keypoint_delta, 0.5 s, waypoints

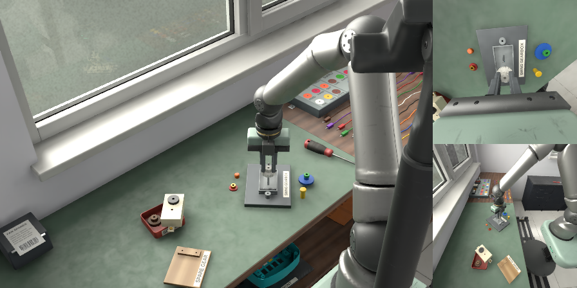R 93 941 1096, 0 100 -1, 100 0 -10, 17. Base. Camera 1026, -3 61 79, 100 6 0

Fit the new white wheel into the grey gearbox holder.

R501513500504501500494501501 B500501500
